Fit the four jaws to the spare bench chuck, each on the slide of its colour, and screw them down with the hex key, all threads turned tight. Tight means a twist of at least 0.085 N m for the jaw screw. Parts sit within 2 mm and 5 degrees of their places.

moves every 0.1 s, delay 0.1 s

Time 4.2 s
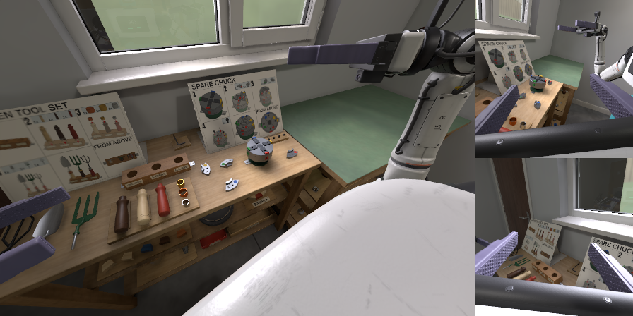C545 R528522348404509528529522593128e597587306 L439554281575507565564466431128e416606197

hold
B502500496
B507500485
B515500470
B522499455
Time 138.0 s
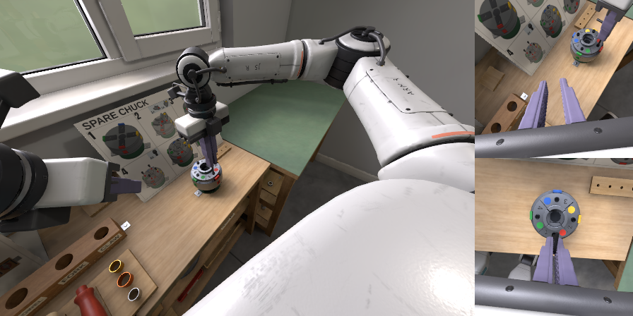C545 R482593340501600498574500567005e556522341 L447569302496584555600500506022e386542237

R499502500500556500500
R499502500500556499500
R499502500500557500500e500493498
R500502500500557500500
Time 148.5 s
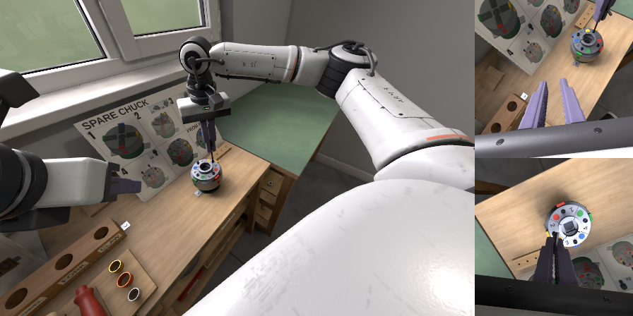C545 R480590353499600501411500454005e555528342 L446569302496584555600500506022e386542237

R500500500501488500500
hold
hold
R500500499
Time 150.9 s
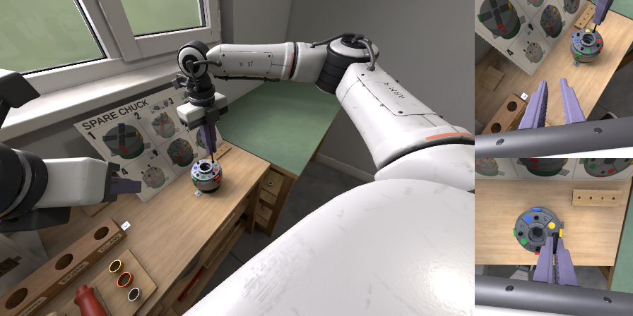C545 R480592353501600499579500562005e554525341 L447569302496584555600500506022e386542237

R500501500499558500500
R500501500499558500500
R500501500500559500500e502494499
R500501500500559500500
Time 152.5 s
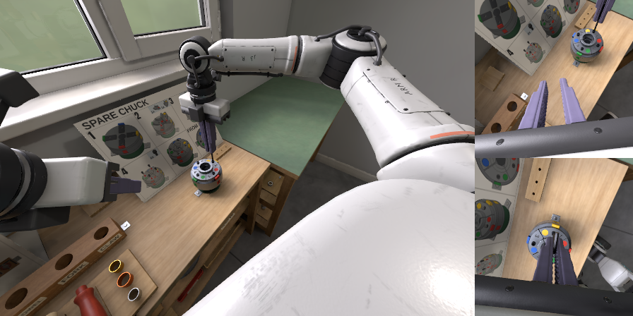C545 R480590353500600498593500462005e554523341 L446569302496584555600500506022e386542237

R501500500500441500500
R500500500500441501500e500500500
R500501500500442501500
R500500501500442500500
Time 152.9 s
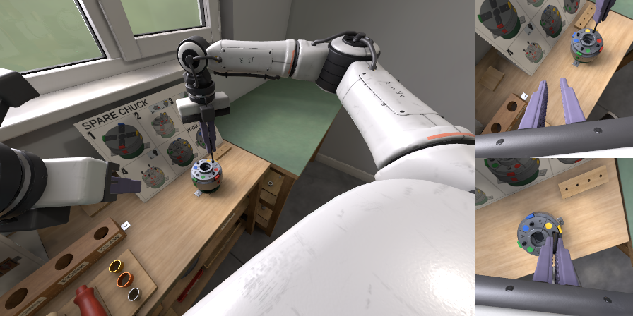C545 R480590352501600498587500549005e554524341 L447569302496584555600500506022e386542237

R501500501500441500500
R500500501500441500500
R500500500500441500500
R500500500500441500500
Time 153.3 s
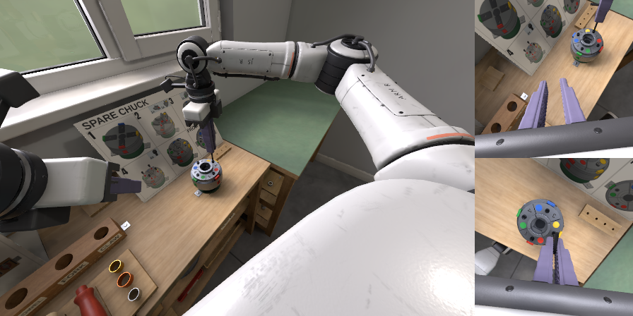C545 R480590353502600500517500598005e553526341 L447569302496584555600500506022e386542237

R500500501500442500500e501500500
R500500501500442500500
R499500500500441500500
R500501500500441500500
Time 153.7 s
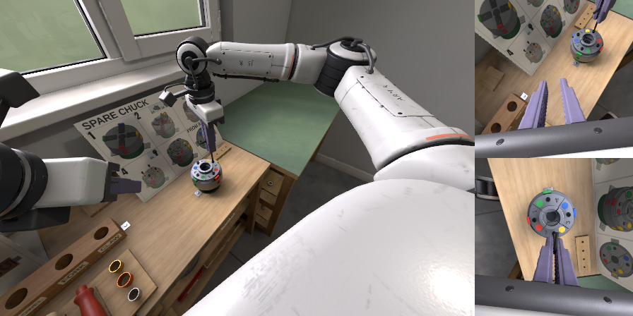C545 R480590353501600501435500576005e554527342 L447569302496584555600500506022e386542237

R500500500500442500500
R500500500500442500500
R499500500500441500500e501500500
R499500500500441500500
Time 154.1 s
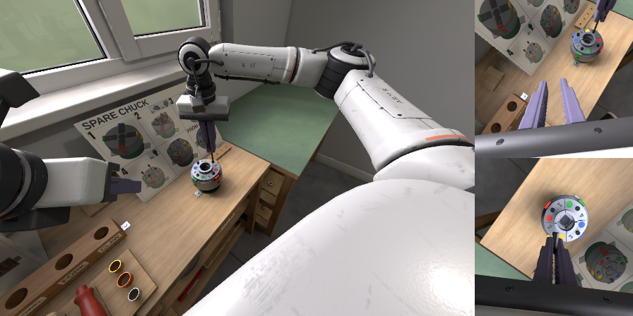C545 R480590353500600502400500497005e555529342 L447569302496584555600500506022e386542237

R499500500500445500500
R500500500500466500500
R500500500500488500500
R500500499
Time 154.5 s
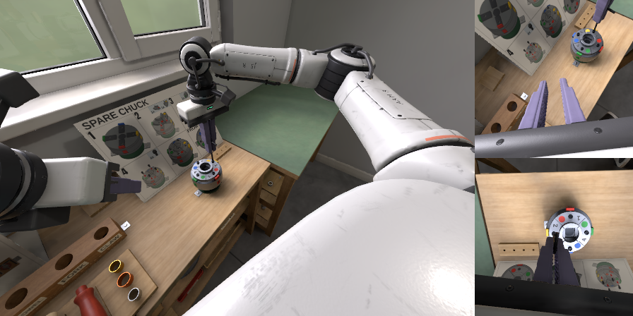C545 R480590353499600501428500431005e555530342 L446569302496584555600500506022e386542237

hold
hold
R500501500
R500502500
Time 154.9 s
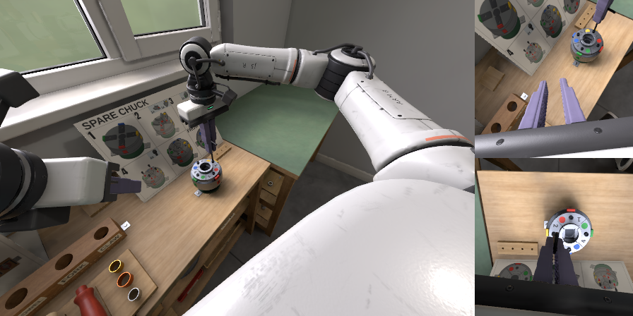C545 R480590353499600501429500429005e555530342 L447569302496584555600500506022e386542237

R500504500
R500506500500504500500
R501505500500525500500
R501503500500547500500
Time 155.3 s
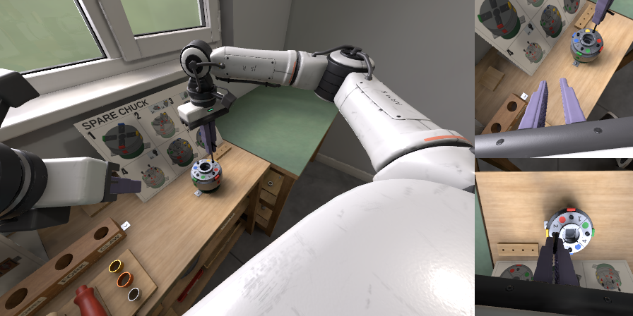C545 R480592353498600502424500435005e555530342 L447569302496584555600500506022e386542237

R501502500499557500500
R501502500499559500500e496496500
R501502500499559499500
R501502499500559500500
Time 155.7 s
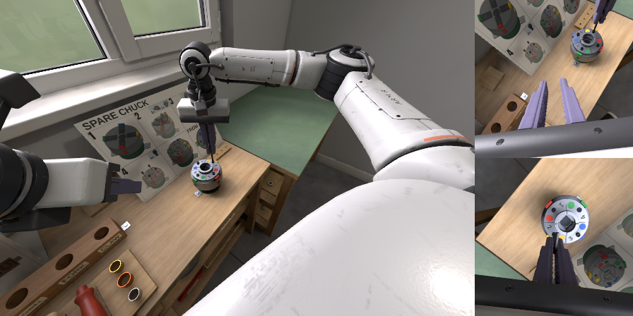C545 R480593353500600502401500513005e555530342 L447570302496584555600500506022e386542237

R501502499500559500500
R501502499499559500500e499495499
R500502499499559500500
R500502499500559500500
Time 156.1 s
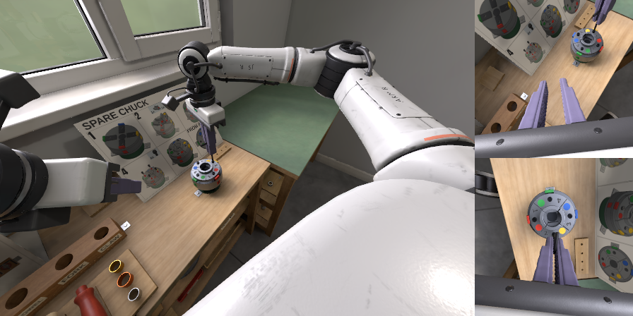C545 R480592353501600501448500585005e554528342 L446569302496584555600500506022e386542237

R500502499500559500500
R500502500499559500500
R500502500499559500500
R500502499500559500500
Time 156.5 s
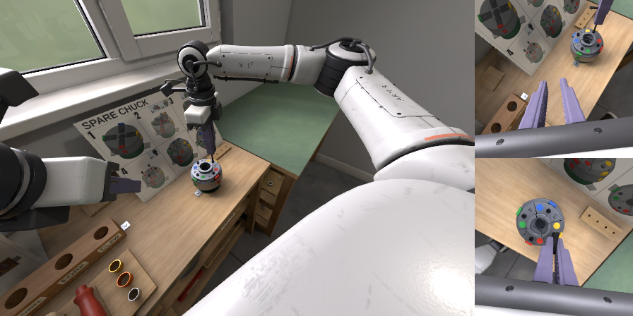C545 R480592353502600499534500594005e553527342 L446569303496584555600500506022e386542237

R500502499500559500500
R500502500500559500500e502494499
R500502500500559500500
R500502500500559500500
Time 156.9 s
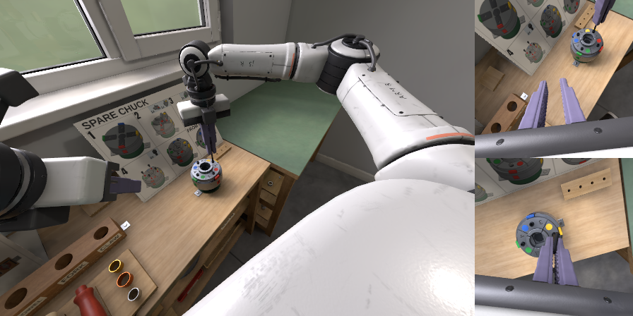C545 R480592353500600498594500533005e554526341 L447569302496584555600500506022e386542237

R500502500499559500500
R500502500499559499500
R500502500500559499500
R500502500500559499500
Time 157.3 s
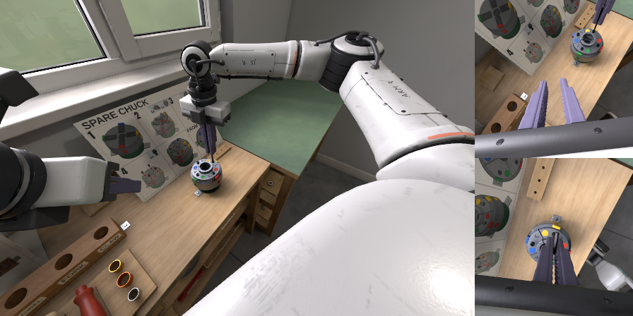C545 R480592353499600499585500448005e555524341 L447569302496584555600500506022e386542237

R500502500499559500500
R500501501499555500500e500493499
R500498500500535500500
R500494500500508499500
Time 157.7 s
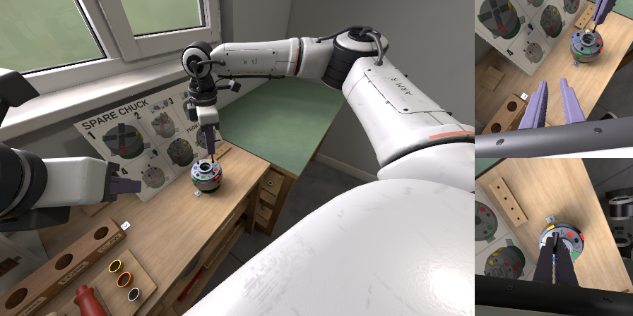C545 R480592353498600500520500402005e555523341 L447569302496584555600500506022e386542237

R500493500500477499500
R500496499500453500500
R500500499500444500500
R501500500500442500500
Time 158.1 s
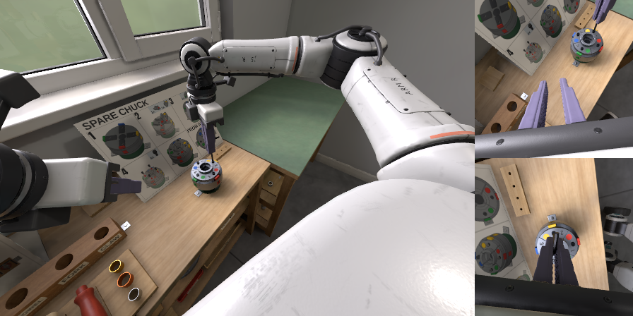C545 R480591352499600499559500419005e555522341 L447569302496584555600500506022e386542237

R500500500500441500500
R501500500500441500500
R501500500500441500500e499501500
R500500501500442501500
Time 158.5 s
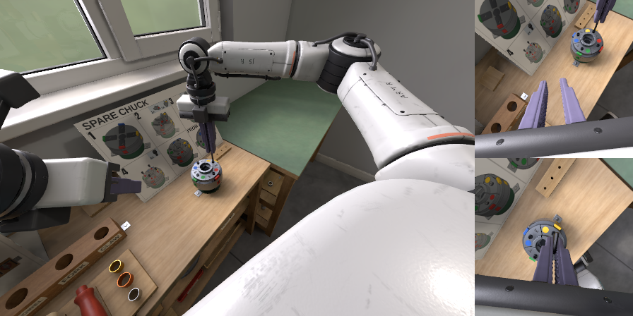C545 R480591352500600498600500495005e554525341 L447569302496584555600500506022e386542237

R500500500500442501500
R501500500500441500500
R501500501500441500500
R500501501500442500500
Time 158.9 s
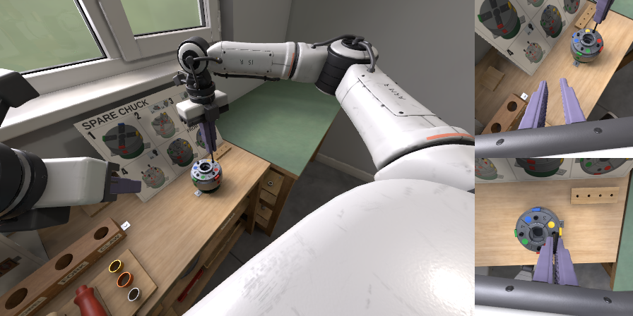C545 R480590353501600499567500575005e554526341 L446569302496584555600500506022e386542237

R500500500500442500500e499500500
R500500500500441500500
R500500501500441500500
R500500501500441500500
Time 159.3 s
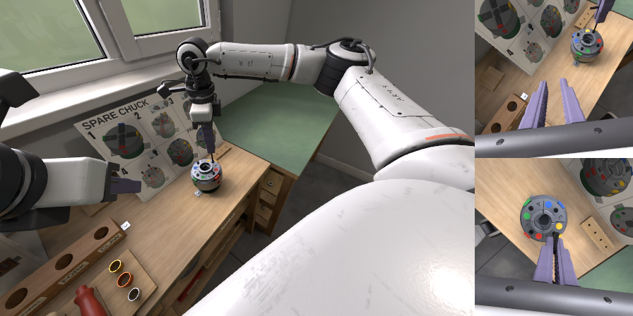C545 R480591353502600500484500599005e553527342 L447569302496584555600500506022e386542237

R500500500500441500500
R500500500500442500500
R499500501500442500500e502500500
R499500500500441500500
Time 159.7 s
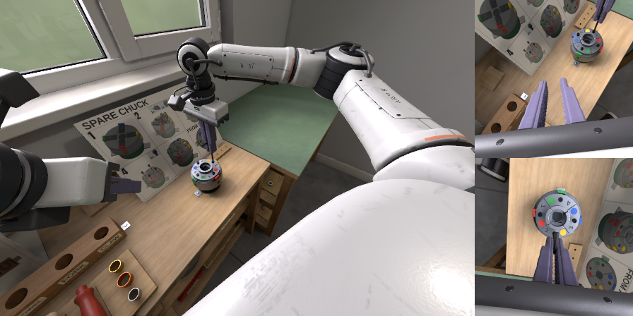C545 R480591353501600502414500550005e554529342 L447569302496584555600500506022e386542237

R499500500500441500500
R500500500500441500500
R500500500500441500500
R499501499500446500500
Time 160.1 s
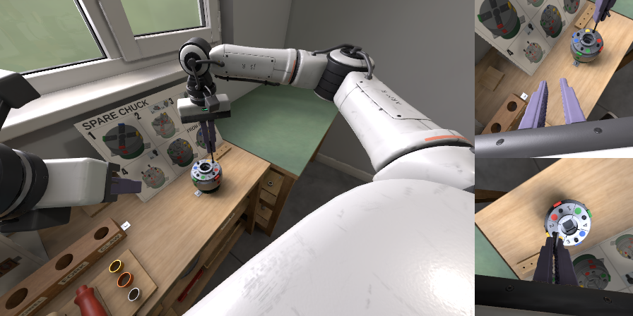C545 R480591353499600502407500464005e555530342 L447570302496584555600500506022e386542237

R499500500500466500500
R500500500
hold
hold
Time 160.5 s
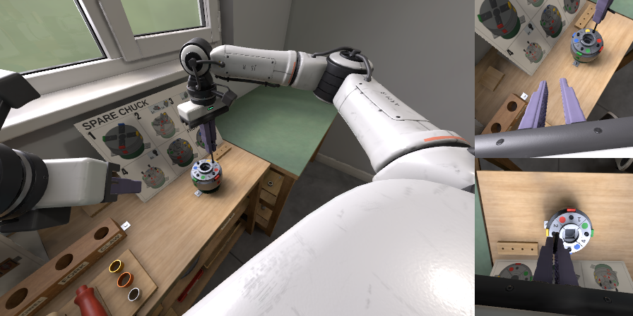C545 R480591353499600501429500429005e555531342 L447570302496584555600500506022e386542237

hold
R500501501
R500504501
R500506500500504500500
R500504500500524500500e499498500
R501502500500546500500e498496500
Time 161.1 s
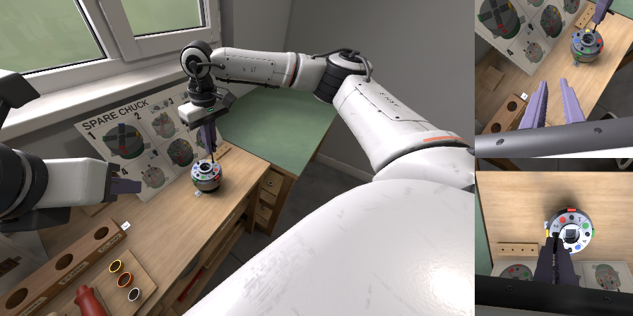C545 R480592353499600501427500431005e555532342 L447569302496584555600500506022e386542237

R501502500500557500500
R501502500500559500500
R501502500500558500500
R501502500500558500500e498495499
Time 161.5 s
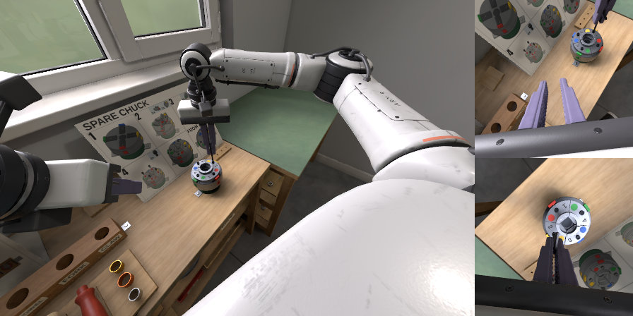C545 R480593353500600502400500503005e555531342 L447570302496584555600500506022e386542237

R501502500499559500500
R500502500499559500500
R500502500500559500500
R500502500500559500500
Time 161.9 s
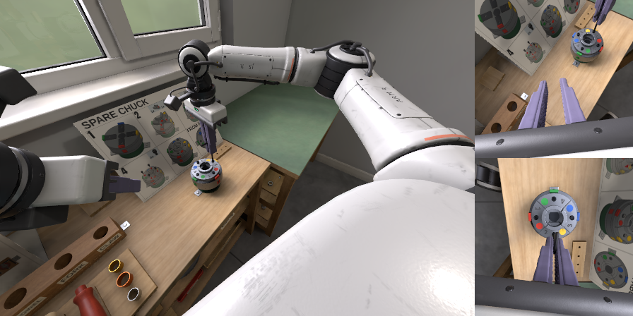C545 R480592353501600501439500579005e554528342 L446569302496584555600500506022e386541237

R500502500500558500500
R500502500500558500500
R500502500500559500500e501496500
R500502500500559500500
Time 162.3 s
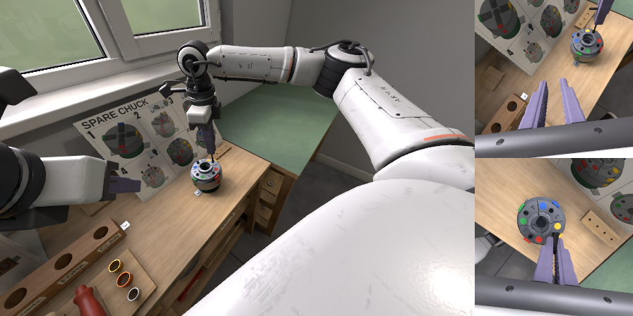C545 R480592353502600499523500597005e553528342 L446569303496584555600500506022e386541237

R500502500500559500500
R500502500500559500500
R500502500500559500500
R499502500500558499500
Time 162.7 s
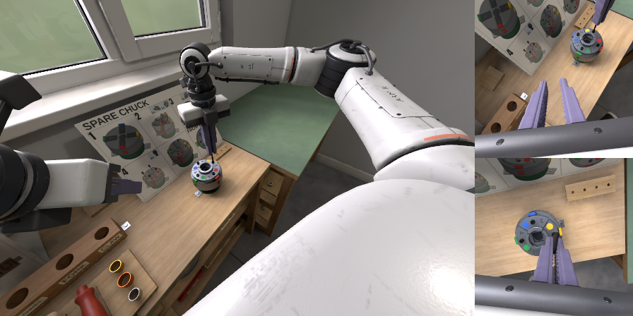C545 R480593353500600498590501543005e554528342 L447570302497584555600500506022e386542237

R499502501500558499500e500494499
R500502501500559499500
R500502501500559500500
R500502501500559500500
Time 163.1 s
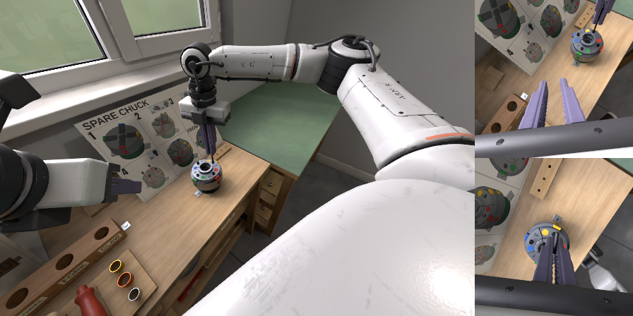C545 R480593353499600498590500457005e555526342 L447570303496584555600500506022e386542237

R500502501500559499500
R500501501500554499500
R500498500500534499500
R501494500500508500500
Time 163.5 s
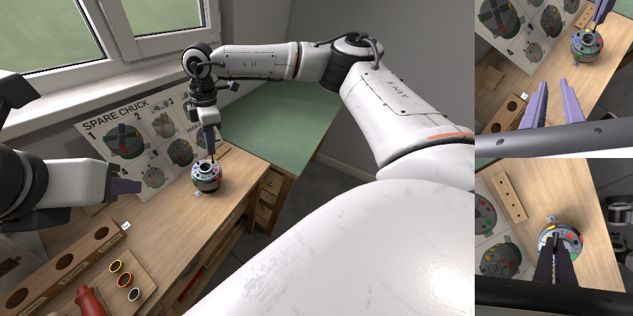C545 R480593353498600499526500403005e555525341 L447570302496584555600500506022e386542237

R501493500500477500500
R500496500501453500500e498500500
R499500500500443500500e498501500
R500500499500442500500
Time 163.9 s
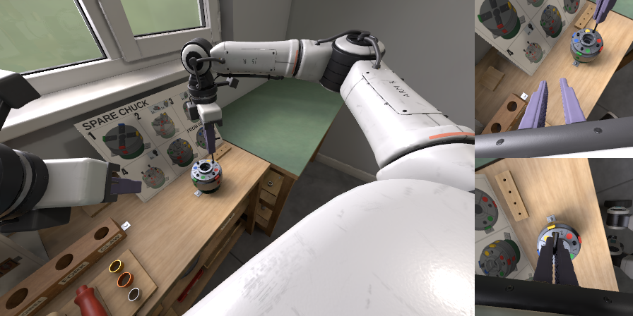C545 R480591353498600499550500413005e555524341 L447569302496584555600500506022e386542237

R501500499500441500500
R501500500500441500500
R500500500500442500500
R500500500500442501500
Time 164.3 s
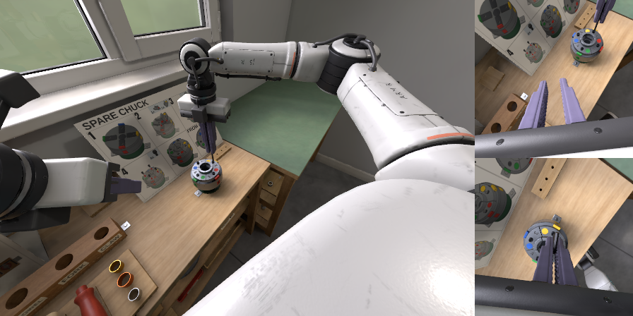C545 R480591353500600498599500484005e554526341 L447569302496584555600500506022e386542237

R501500501500441501500e500500500
R501500501500441500500
R500500500500441500500
R500501500500441500500
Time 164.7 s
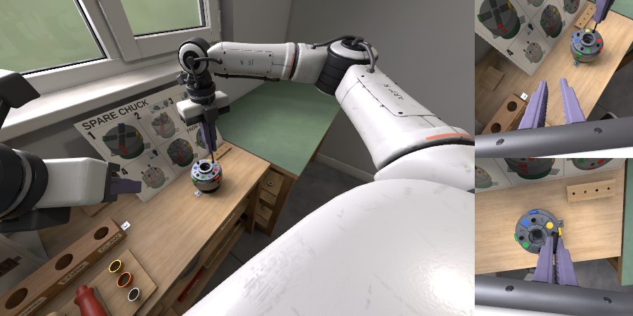C545 R480591353501600498575500567005e554526341 L447569302496584555600500506022e386542237

R500500501500442500500
R500500501500442500500
R500500500500441500500
R500500500500441500500
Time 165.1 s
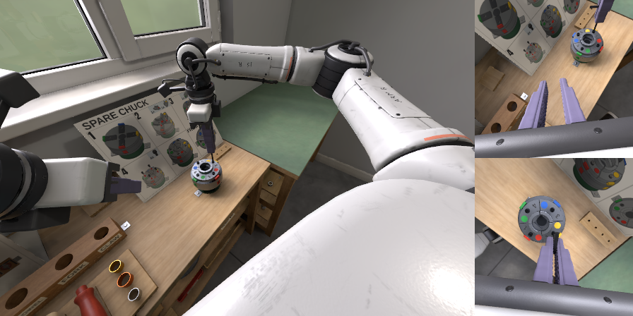C545 R480591353502600500496500600005e553528342 L447569302496584555600500506022e386542237

R500500501500441500500e502499500
R500500501500442500500
R499500500500442500500
R499500500500441500500
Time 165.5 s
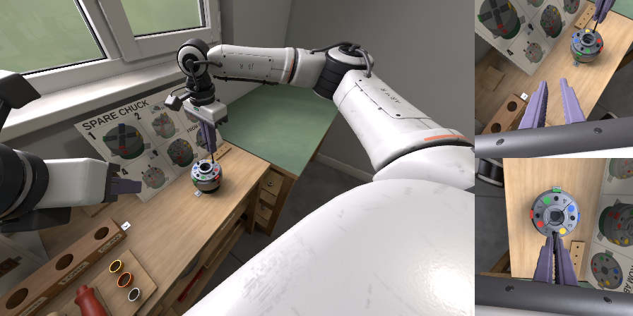C545 R480591353501600502419500559005e554529342 L447570302496584555600500506022e386542237

R499500500500441500500
R500501500500441500500
R500500500500441500500
R499500499500446500500
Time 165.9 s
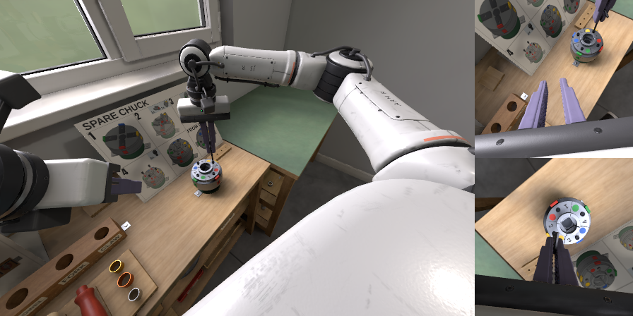C545 R480591353499600502403500474005e555531342 L447570302496584555600500506022e386542237

R500500499500466499500e498499500
R500500500
hold
hold
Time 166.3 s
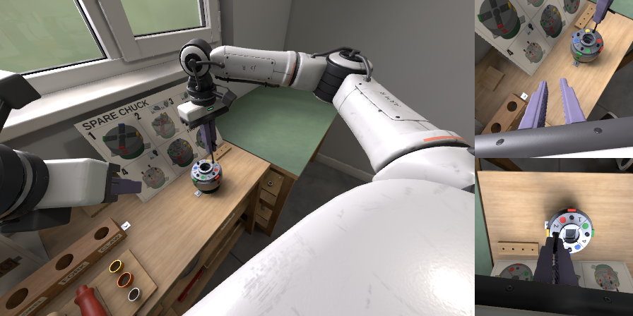C545 R480591353499600501429500429005e555531342 L447570302496584555600500506022e386542237

hold
R500501500
R500504500
R500507500500504500500
R500505500500523500500
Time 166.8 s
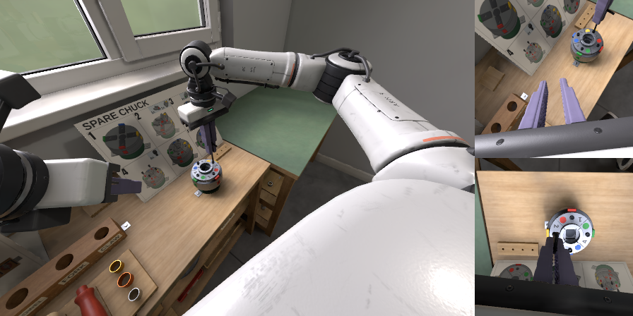C545 R480592353499600501429500430005e555531342 L447570302496584555600500506022e386542237

R501502500500544500500
R501502500500554500500
R501502500500556500500e498497500
R500502500500557500500
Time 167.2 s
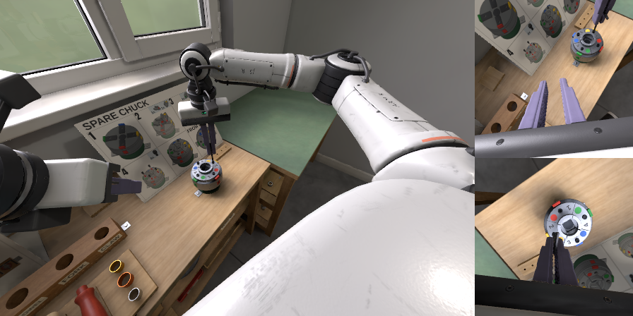C545 R480593353500600502401500488005e555532342 L447570302496584555600500506022e386542237

R500502500500557500500
R500502500500556500500
R501502500500556500500e501495499
R501502500500557501500
